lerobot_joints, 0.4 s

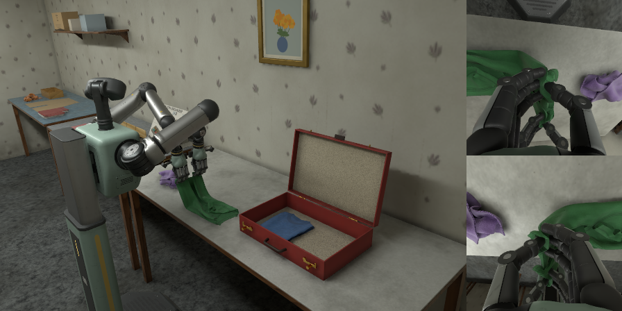R joints 117 14 -117 102 -59 25 -91, 492 -15 143, -6 10 -99, -1 -99 -10, 3, tips 0 -8 143, 23 4 145, 0 13 147, -23 5 145. L joints 120 2 -108 118 -69 18 113, 379 -17 144, 6 10 -99, 1 99 10, 4, tips 0 9 143, 23 -7 145, 0 -13 147, -23 -6 145. Torso joints 688. Base. Camera -537 -1572 949, 59 72 -36, 76 -65 -6
{"right_j1.pos": 116.9, "right_j2.pos": 14.2, "right_j3.pos": -117.0, "right_j4.pos": 101.7, "right_j5.pos": -59.0, "right_j6.pos": 25.0, "right_j7.pos": -91.3, "right_grip.pos": 2, "right_thumb_x.pos": 0.0, "right_thumb_y.pos": -7.6, "right_thumb_z.pos": 143.1, "right_index_x.pos": 23.0, "right_index_y.pos": 4.4, "right_index_z.pos": 144.9, "right_middle_x.pos": 0.0, "right_middle_y.pos": 12.7, "right_middle_z.pos": 147.2, "right_ring_x.pos": -23.0, "right_ring_y.pos": 4.9, "right_ring_z.pos": 144.6, "left_j1.pos": 119.5, "left_j2.pos": 1.6, "left_j3.pos": -107.7, "left_j4.pos": 117.6, "left_j5.pos": -68.7, "left_j6.pos": 17.8, "left_j7.pos": 113.1, "left_grip.pos": 3, "left_thumb_x.pos": 0.0, "left_thumb_y.pos": 9.1, "left_thumb_z.pos": 143.1, "left_index_x.pos": 23.0, "left_index_y.pos": -6.8, "left_index_z.pos": 145.1, "left_middle_x.pos": 0.0, "left_middle_y.pos": -12.8, "left_middle_z.pos": 146.8, "left_ring_x.pos": -23.0, "left_ring_y.pos": -6.3, "left_ring_z.pos": 145.3, "t1.pos": 687.8, "forward.pos": 0.0, "left.pos": 0.0, "turn_left.pos": 0.0}

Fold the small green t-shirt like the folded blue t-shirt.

{"right_j1.pos": 118.8, "right_j2.pos": 19.7, "right_j3.pos": -117.2, "right_j4.pos": 104.9, "right_j5.pos": -58.9, "right_j6.pos": 25.8, "right_j7.pos": -93.4, "right_grip.pos": 0, "right_thumb_x.pos": 0.0, "right_thumb_y.pos": -0.8, "right_thumb_z.pos": 140.1, "right_index_x.pos": 23.0, "right_index_y.pos": 4.2, "right_index_z.pos": 144.9, "right_middle_x.pos": 0.0, "right_middle_y.pos": 4.2, "right_middle_z.pos": 144.4, "right_ring_x.pos": -23.0, "right_ring_y.pos": 4.5, "right_ring_z.pos": 144.6, "left_j1.pos": 121.0, "left_j2.pos": -3.1, "left_j3.pos": -105.9, "left_j4.pos": 112.4, "left_j5.pos": -70.3, "left_j6.pos": 21.9, "left_j7.pos": 112.6, "left_grip.pos": 0, "left_thumb_x.pos": 0.0, "left_thumb_y.pos": 2.1, "left_thumb_z.pos": 140.1, "left_index_x.pos": 23.0, "left_index_y.pos": -5.1, "left_index_z.pos": 144.2, "left_middle_x.pos": 0.0, "left_middle_y.pos": -4.8, "left_middle_z.pos": 143.8, "left_ring_x.pos": -23.0, "left_ring_y.pos": -5.0, "left_ring_z.pos": 145.0, "t1.pos": 687.3, "forward.pos": 0.0, "left.pos": -0.1, "turn_left.pos": 0.0}
